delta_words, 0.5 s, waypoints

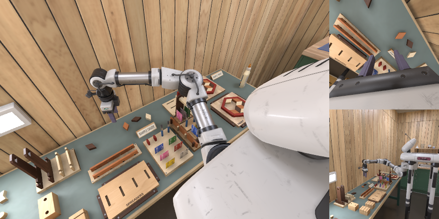R -274 583 528, 0 100 0, -8 0 100, 54. Base. Camera 809, -3 72 69, 100 4 0

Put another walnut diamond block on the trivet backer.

R left 167 down 120 near 44 ccw 12 B500500500
